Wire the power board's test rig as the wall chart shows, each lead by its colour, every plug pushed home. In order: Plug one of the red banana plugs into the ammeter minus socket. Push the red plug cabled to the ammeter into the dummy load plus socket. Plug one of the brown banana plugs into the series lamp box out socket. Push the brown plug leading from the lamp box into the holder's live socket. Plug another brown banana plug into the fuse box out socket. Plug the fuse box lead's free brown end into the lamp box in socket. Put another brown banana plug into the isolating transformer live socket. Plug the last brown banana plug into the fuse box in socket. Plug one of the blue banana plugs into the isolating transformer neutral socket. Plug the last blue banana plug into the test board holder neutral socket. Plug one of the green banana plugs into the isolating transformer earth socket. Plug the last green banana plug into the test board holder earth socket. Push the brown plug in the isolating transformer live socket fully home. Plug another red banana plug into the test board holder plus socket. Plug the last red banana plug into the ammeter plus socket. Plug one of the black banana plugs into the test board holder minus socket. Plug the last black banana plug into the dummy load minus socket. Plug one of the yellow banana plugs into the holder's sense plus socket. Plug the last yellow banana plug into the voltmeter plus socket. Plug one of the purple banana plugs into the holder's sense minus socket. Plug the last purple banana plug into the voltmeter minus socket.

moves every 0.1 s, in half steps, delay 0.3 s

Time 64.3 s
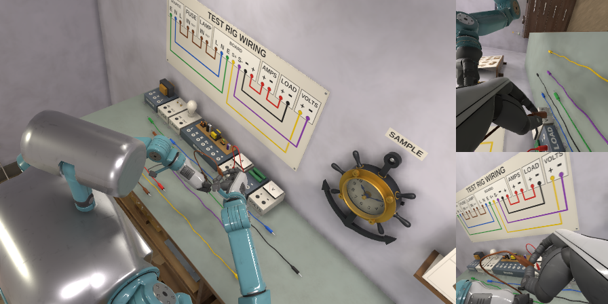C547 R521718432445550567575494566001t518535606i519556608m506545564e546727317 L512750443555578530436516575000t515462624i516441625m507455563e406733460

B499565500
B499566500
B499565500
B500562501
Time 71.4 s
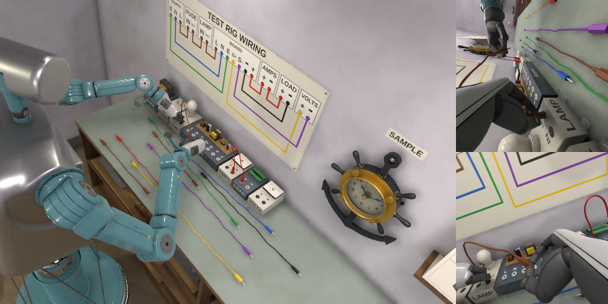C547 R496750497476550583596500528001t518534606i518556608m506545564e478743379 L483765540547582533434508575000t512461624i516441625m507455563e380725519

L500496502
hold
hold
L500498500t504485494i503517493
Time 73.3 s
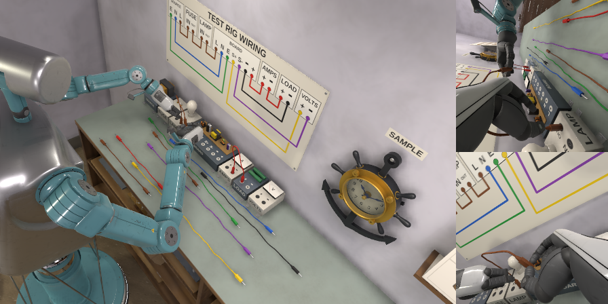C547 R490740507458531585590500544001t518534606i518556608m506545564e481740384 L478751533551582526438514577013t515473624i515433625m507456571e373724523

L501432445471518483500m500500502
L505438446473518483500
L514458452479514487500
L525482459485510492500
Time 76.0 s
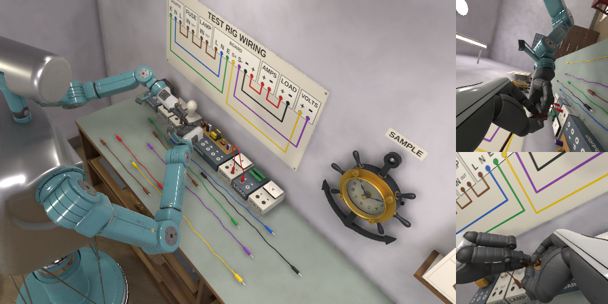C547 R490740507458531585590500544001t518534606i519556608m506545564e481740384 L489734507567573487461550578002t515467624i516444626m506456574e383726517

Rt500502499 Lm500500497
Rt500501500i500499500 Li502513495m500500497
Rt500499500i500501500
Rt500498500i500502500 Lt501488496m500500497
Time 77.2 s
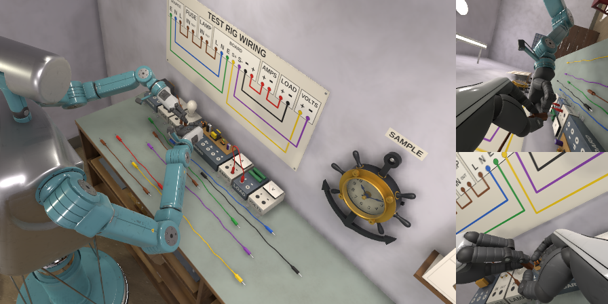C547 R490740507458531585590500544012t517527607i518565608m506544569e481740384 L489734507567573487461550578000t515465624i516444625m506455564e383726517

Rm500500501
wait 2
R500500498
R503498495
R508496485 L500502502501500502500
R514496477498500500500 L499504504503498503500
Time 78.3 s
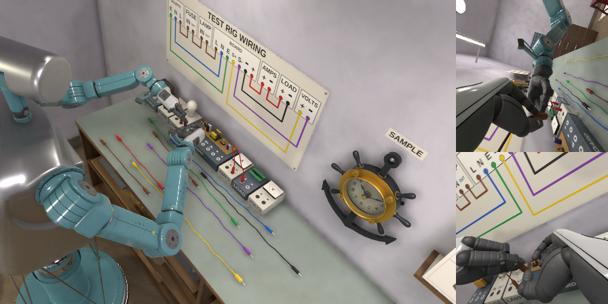C547 R492739503459532585590500544013t518527607i517567607m506543574e482739381 L488735508566574489460548578000t515465624i516444625m506456563e383725517

R541538452481518493500 L489538526527484517500
R533530465485514492500 L489538526529484517500
R519520480489508495500 L491536527529484517500
R509510490 L493534527527484517500
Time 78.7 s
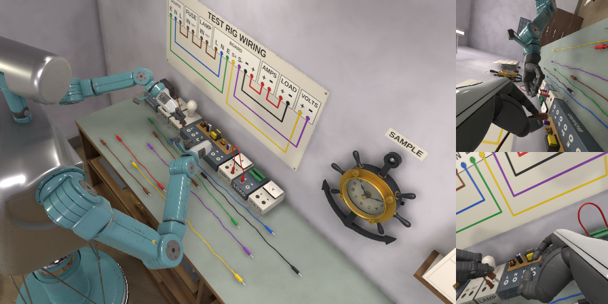C547 R501746491470544585594501533013t518527607i517567607m506543574e484738372 L486742513558581507448530580000t515465624i516444625m506456563e380724519

L500534527521488513500
L508530527516492510500
L520526530511494507500
L528522529
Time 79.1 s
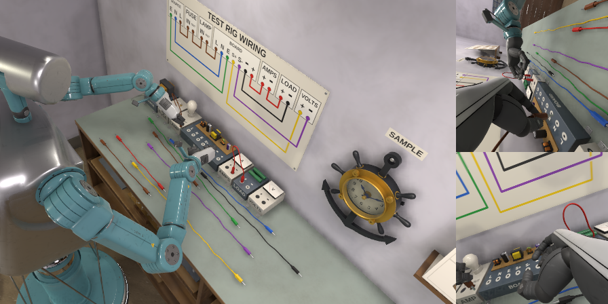C547 R505750487476550583596500528013t518527607i517567607m506543574e483739369 L484749519546583530437507577000t515465624i516444625m506456563e379722521

L529520526
L527516525
L520510519
L514506512
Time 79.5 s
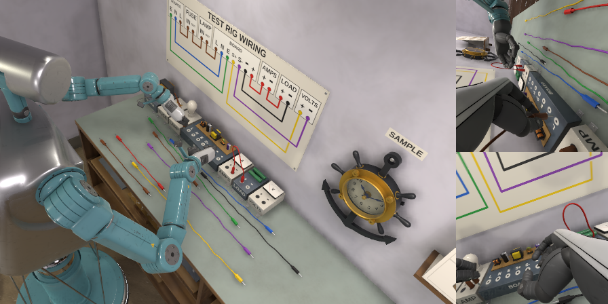C547 R505750487476550583596500528013t518527607i517567607m506543574e483739369 L489755526542583537434500575000t515465624i516444625m506456563e384721520

hold
L502500500
hold
hold
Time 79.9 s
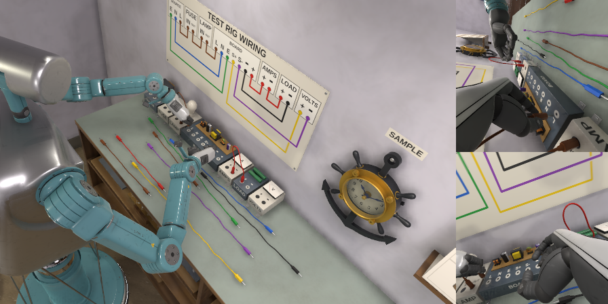C547 R505750487475550583596500528013t518527607i517567607m506543574e483739369 L492757529542583537434500575000t515465624i516444625m506456563e389719518

L500506500497500497500
L500510502493500496500t503488496i502512496m500499499
L500512502493500496500
L500512500
L500514500498500500500
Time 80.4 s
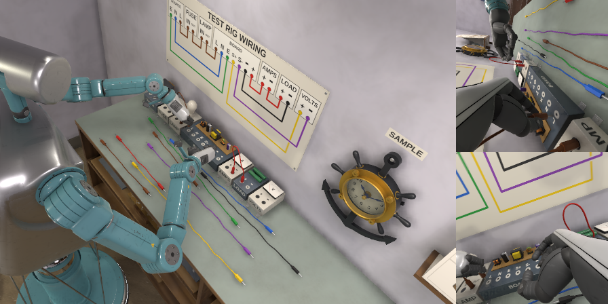C547 R505750487475550583596500528013t518527607i517567607m506543574e483739369 L493758529543583535434502575000t515465624i516444625m506456563e389720518

L500512500
L500508500
L500506500
L500506500
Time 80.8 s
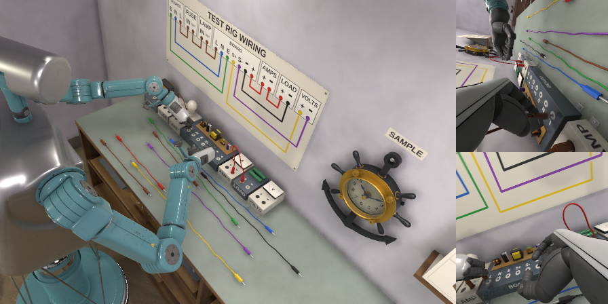C547 R505750487475550583596500528013t518527607i517567607m506543574e483739369 L493760529544584533434505575001t516465624i516444626m506455562e389721517

hold
hold
L500504502498500500500t503482494i504518492m500500501
L498506501497500497500t503480492i504521490
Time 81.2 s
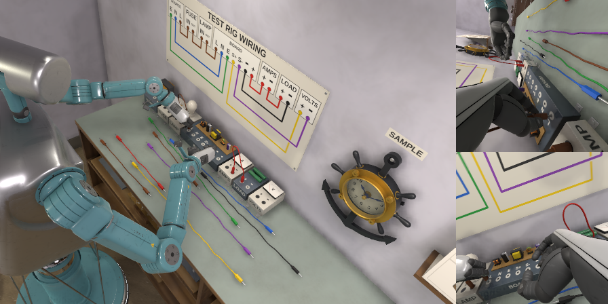C547 R505750487475550583596500528013t518527607i517567607m506543574e483739369 L493761529544583533434505575001t515465624i516444626m506455562e389721516

L498506501t503479492i502522490
Lt504479492i500522490
L497508503m500500499
R502500500 L497514503
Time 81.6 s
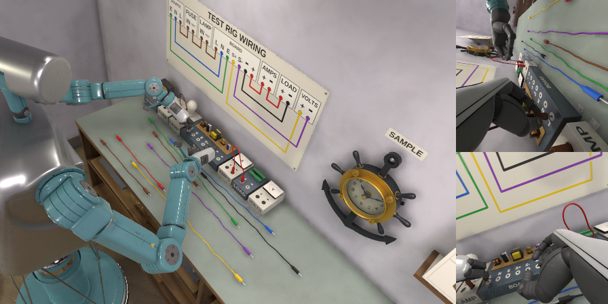C547 R505750487475550583596500528013t518527607i517567607m506543574e483739369 L493761529545583532434507575000t514464624i519445625m506455563e389722516

L495520503
L495524503
L495526505
L493528504
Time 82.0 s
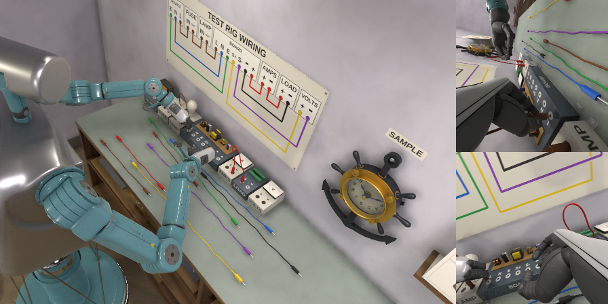C547 R505750487475550583596500528013t518527607i517567607m506543574e483739369 L493762529546583532434508575000t514465624i516445625m506455562e388722516

L493530504
L493530504t507479492
L495530505t505479492
L495530503
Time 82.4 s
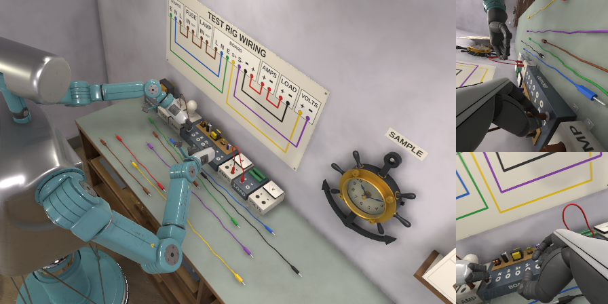C547 R505750487476550583596500528013t518527607i517567607m506543574e483739369 L492763529547583532435508575000t513464624i516444625m506455562e388723516

hold
hold
hold
L499506504
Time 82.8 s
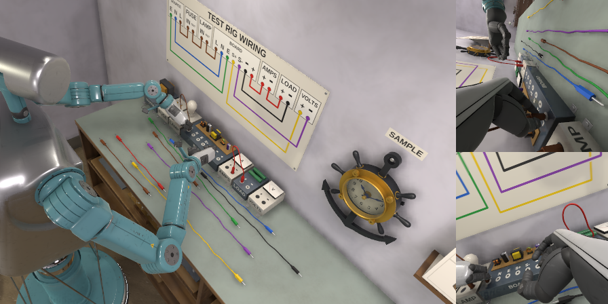C547 R505750487475550583596500528013t518527607i517567607m506543574e483739369 L492765529546583532434508575000t511463623i516444626m506455562e388724515

L501494502
L501494502
hold
hold
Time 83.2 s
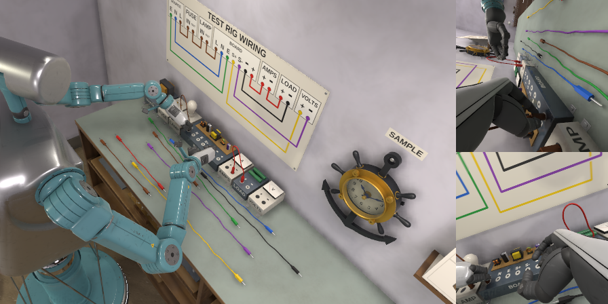C547 R505750487475550583596500528013t518527607i517567607m506543574e483739369 L492765529546583531434508575000t512464623i516444626m506455562e388724515

R491502494497498497500t500502499i500499499 Lt502489497i502512496
R481502487491496494500t500507498i501494498m500500498 L500498502t499500500i500501500
R468504478484494490500t500503499i500498500m499500500 L500500502t500501500i500499500
R458506469477492486500t501507498i501494498m500500498 Lt500501500i500499500
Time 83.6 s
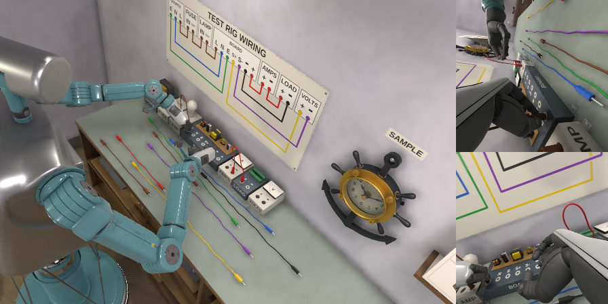C547 R505750487475550583596500528013t518527607i517567607m506543574e483739369 L492765529545584531434507575000t512464623i516444626m506455562e388723516

R451506463473488483500t500499500i500499500m500500501 Lt501502499i500499499
R447506462471486483500t500497501i500502501e516480485 L500500500t500503499i499498499
R445506462471488483500e515482489 L499496498t501508500i499490499m500501504
R445506462472488481500 L493488494t502508501i499488499m500500505
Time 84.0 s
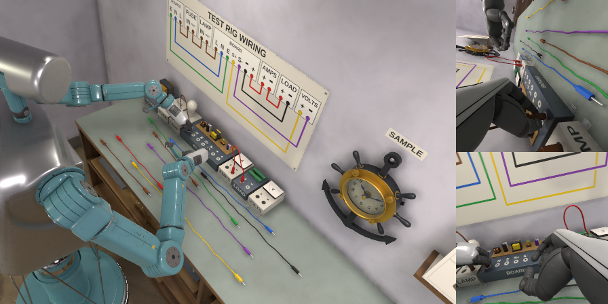C547 R498751481476563574594496533004t518533605i518562606m506543573e484738366 L492764529545583532434507575003t512466624i516442626m506455562e388723516

R445506462471486483500 L486476490i499492500m500501504
R447508464471486483500 L479464487m500502505
R447514464471488483500 L467454484t501501500i500501500m500502505
R448520467471488483500 L457446483m500500503
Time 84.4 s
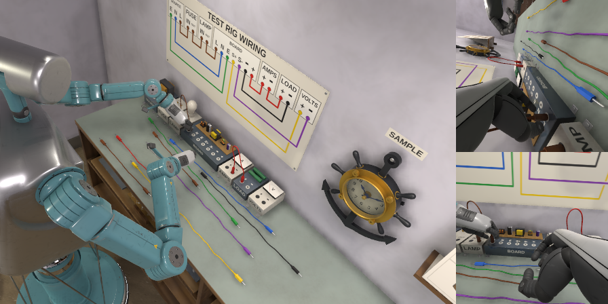C547 R486753472480579557590491543010t518530606i518565607m506543574e487734364 L491763529545583532434507575015t514473624i515432625m506455566e387723516

R450526469471488483500e501502523 L442440484m500500502
R454532470471488483500 L430436485501500502500m500500502
R456534471471488483500 L421438487m500500502
R453536472471486483500 L419446486501500502500m500500502e429478530
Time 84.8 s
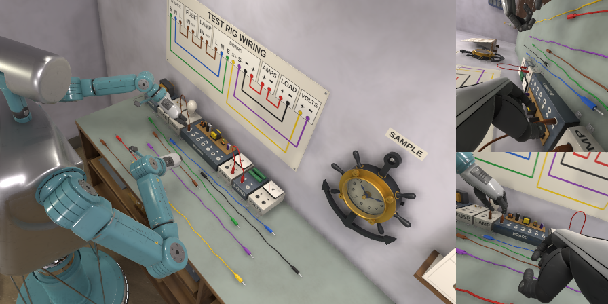C547 R476757464487592538584490553010t518529606i518565607m506543574e487734366 L484752525545583532434507575016t515475624i515431625m506457571e380723520

R455534473471488483500 L415468485503500503500m500499502
R459530474475490484500 L417488486505502503500
R468524480481492487500 L433502490505502505500
R479516487487494493500 L456506493505500505500
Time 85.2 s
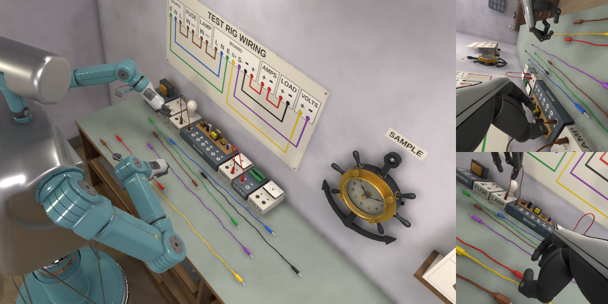C547 R466764457497598517577491563010t518529606i518565607m506543574e486736371 L467740522544583534434505575015t515475624i515431625m507457573e365720527

R491508494493496496500 L478506497
hold
hold
hold
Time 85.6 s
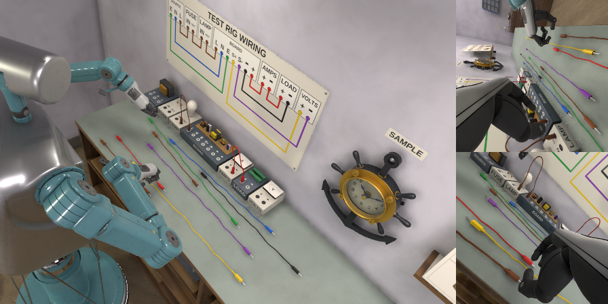C547 R461769453505600505573493568010t518529606i518565607m506543574e483739376 L454740520542583537434500575016t515475624i515431625m507456574e353718529

hold
R500518500
R500536498
R501548494e498504481
R501550494
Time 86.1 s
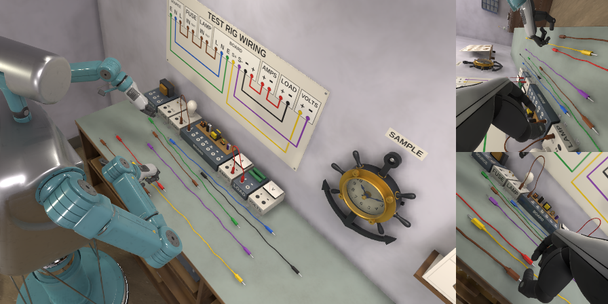C547 R461769453505600504573493568010t518529606i518565607m506543574e483739376 L454740520542583537434500575016t515475624i515431625m507456574e352718529

R503542497
R500530498
R500518498
R500512500
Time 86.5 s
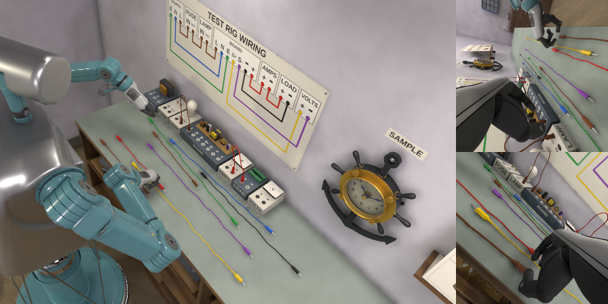C547 R461778452505600504573493568010t518529606i518565607m506543574e482740373 L454740520542583537434500575016t515475624i515431625m507456574e352718529

R500506500
R500504500
hold
Rt500499501
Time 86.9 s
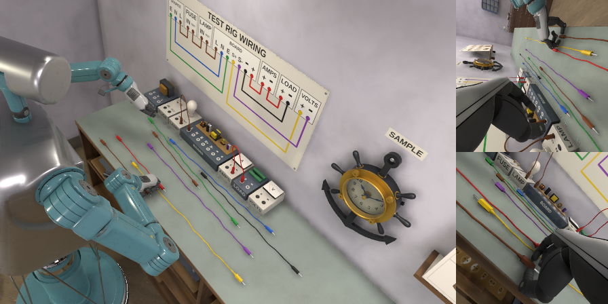C547 R461783452505600504573493568010t518529606i518565607m506543574e481741371 L454740520542583537434500575016t515475624i515431625m507456574e352718529

Rt501502501i500498500
Rt500504501i500496500
Ri500496500
Ri500495501
R502504500500500500500t500503500i500495500
Ri501495500
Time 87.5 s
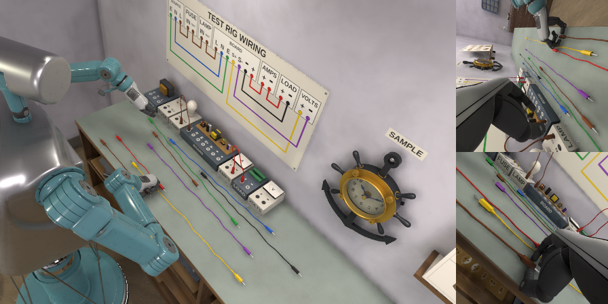C547 R461783452505600504573494568007t517531606i518562607m506543574e481741371 L454740520542583537434500575016t515475624i515431625m507456574e352718529

Rt500500501i500497500
Rt501500500i501498499
Rt501502499i501497498m500500497
hold
Rt500503499i500496498m500500497
Ri500496499m500500497
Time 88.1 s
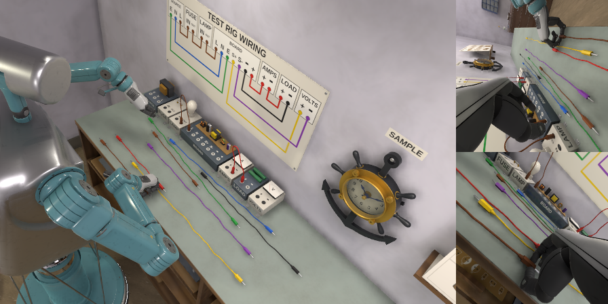C547 R461783452505600505573493568002t517533606i518558608m506543574e481741371 L454740520542583537434500575016t515475624i515431625m507456574e352718529

hold
R500502500m500500497
R500500500
R500498500m500500497
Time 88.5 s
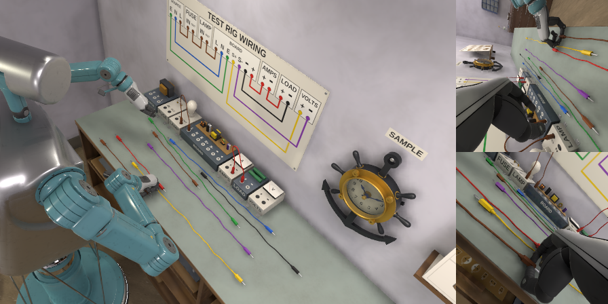C547 R461783452505600505573494568001t517534605i518557608m506544570e481741371 L454740520542583537434500575016t515475624i515431625m507456574e352718529

R500492500
R500486500
R500482500t501503499i501496498m500501498
R501480502
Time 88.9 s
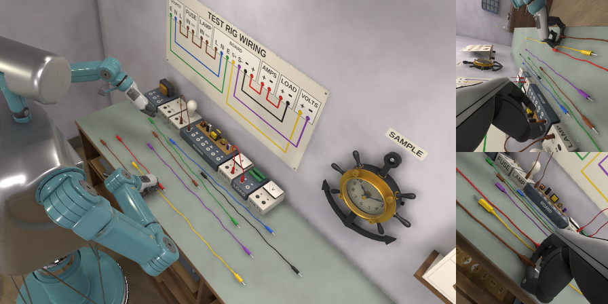C547 R461782452505600504573494568001t517534606i518557608m506544566e481741371 L454740520542583537434500575016t515475624i515431625m507456574e352718529

R501476504505500505500
R502472507510500509500
R506468510515500514500
R509464515520498519500e520480476
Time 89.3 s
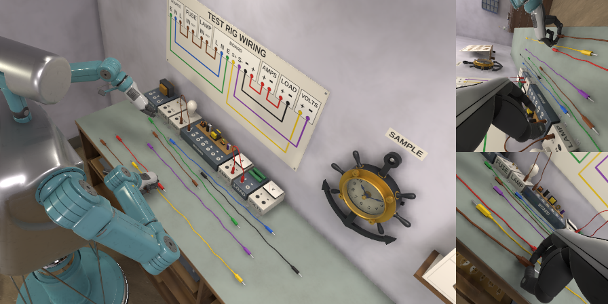C547 R461778452504600505573494568001t518534606i519556608m506545564e481740372 L454740520542583537434500575016t515475624i515431625m507456574e352718529

R510462519523498522500e522476470
R509460521527498525500
R509460521527500525500
R508460518527500525500
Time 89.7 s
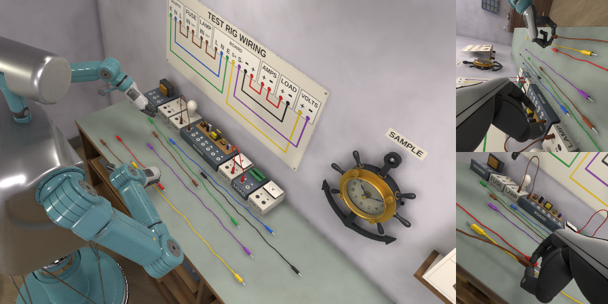C547 R462771455493598517573494568001t518534606i519556608m506545564e484738368 L454740520542583537434500575016t515475624i515431625m507456574e352718529

R509460521527498525500
R509460521527498525500
R509462521527500525500
R509462521527500525500
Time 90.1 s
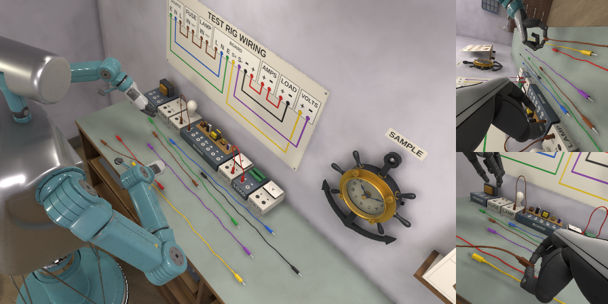C547 R463762460475590535574494567001t518534606i519556608m506545564e487734361 L454740520542583537434500575016t515475624i515431625m507456574e352718529

R509462521527500523500e505488479
R509462521527498523500
R510460525525498523500
R509458531523500522500
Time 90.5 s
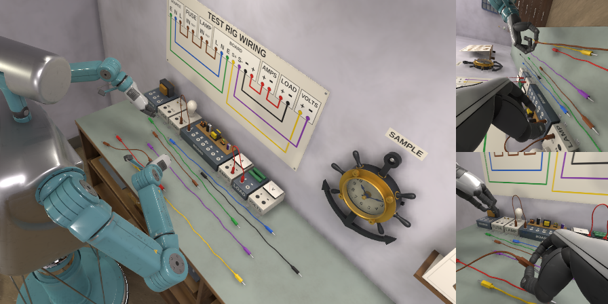C547 R464753465460576552575495566001t518534606i519556608m506545564e488731356 L454740520542583537434500575016t515475624i515431625m507456574e352718529

R510450542519500517500
R513444555514500512500 L497502497
R517436564510500509500 L486506488
R515434565 L471512476
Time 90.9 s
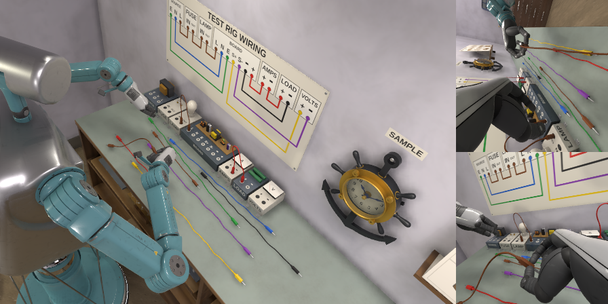C547 R466744472448558563575495566001t518534606i519556608m506545564e489730354 L454740520542583537434500575016t515475624i515431625m507456574e352718529

R513434557503500503500 L452518461
R508438543 L438522450
R504446524e518476535 L433522445
R504456509e516476520 L437522447
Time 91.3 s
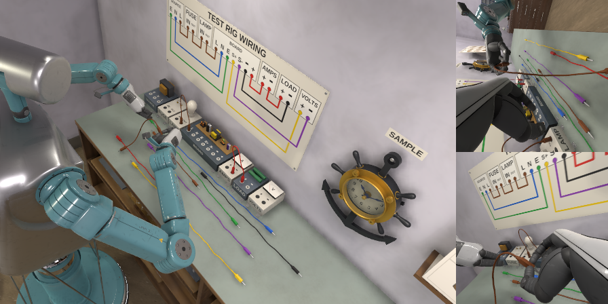C547 R469730485445551566575495566001t518534606i519556608m506545564e492729367 L450742517542583537434500575016t515475624i515431625m507456574e349718529

R501470502e510486509 L454518460
R500482500502500500500e503492505 L469512474
R500492500 L484506488
hold
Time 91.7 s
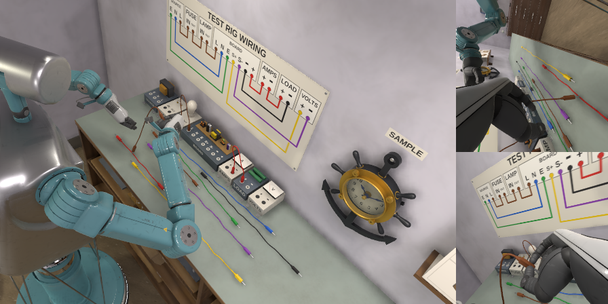C547 R470719490445550567575495566001t518534606i519556608m506545564e495724375 L436747506542583537434500575016t515475624i515431625m507456574e336718527

hold
hold
hold
hold
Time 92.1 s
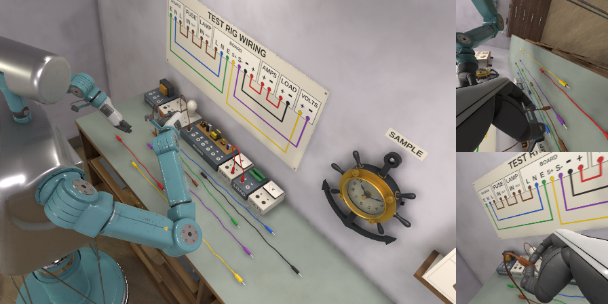C547 R470718490445550567575494566001t518534606i519556608m506545564e496723375 L433748504542583537434500575016t515475624i515431625m507456574e332718526

L516510496499500498500t500501500
L533522490498500493500t501493499i501507499m500500499
L558538481496502491500t500499500i500501500m499500500
L576550477495502488500t501495499i501505499
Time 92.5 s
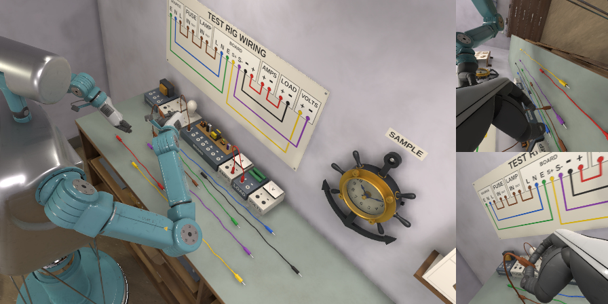C547 R470718490445550567575494566001t518534606i519556608m506545564e496723375 L434748504542583537434500575016t515475624i515431625m507456574e332718526

L579556478495500488500t501484496i502515496m500500498
L574556483497500489500t500498500i500502500m500500501
L559552496498500491500t501490498i501509498m500500498
L542546506t499510503i498491503m500500501
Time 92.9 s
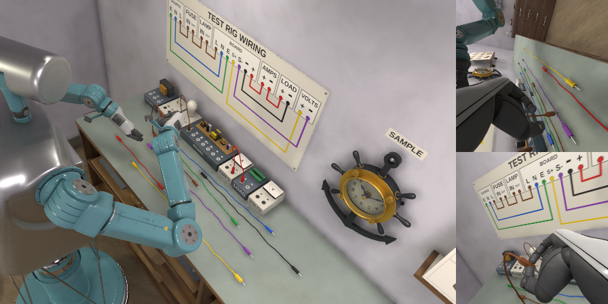C547 R470718490445550567575495566001t518534606i519556608m506545564e496723376 L447757500548581534435507576009t515470623i516436624m506457574e340727522

Rt499504498 L529538509i499492502m500500501
L520528509
L513518507
L507510506
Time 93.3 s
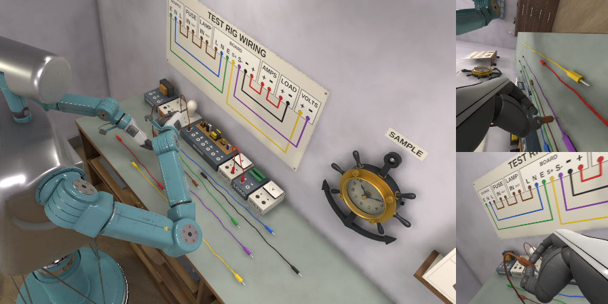C547 R470718490445550567575494566001t518534606i519556608m506545564e496723376 L458767499551579533435511575003t515466623i516440624m506457573e349734517

L503504503
hold
hold
hold
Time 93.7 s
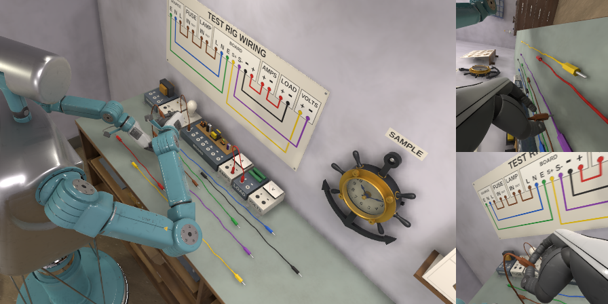C547 R470718490445550567575494566001t517535606i519556608m506545564e496723376 L461771500552579533435511575012t515473625i515434625m506456574e352735517

hold
L500500502499500506500t501495500i500503500
L500498502498500510500t500493500i500505500
L500498500498500508500t500493500i500505500
Lt500494500i500505500
Lt500494500i500505500
